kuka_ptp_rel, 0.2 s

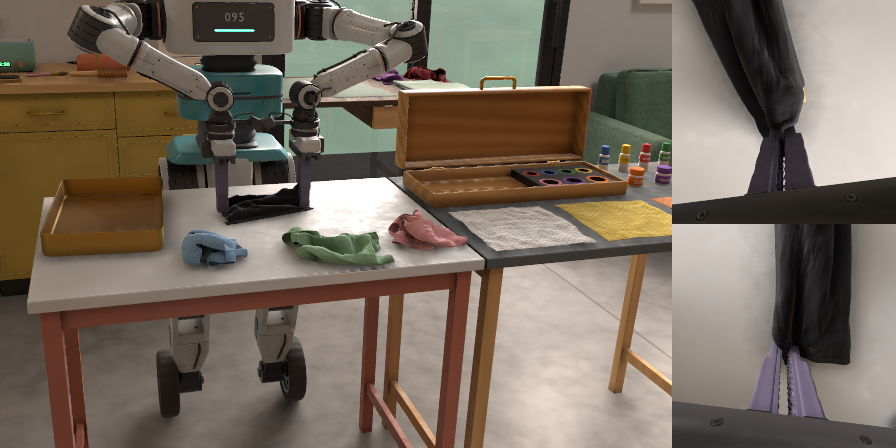R joints 93 21 -120 107 -96 62 -4, 383 -71 18, 0 0 -100, 100 1 0, 9. L joints 86 34 -112 112 78 -69 -8, 380 127 18, 0 0 -100, -100 -1 0, 3. Torso joints 388. Base. Camera 2111 -300 618, -90 27 -35, 27 96 3

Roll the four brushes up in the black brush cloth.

R: GRIP(5.4)
L: GRIP(1.9)
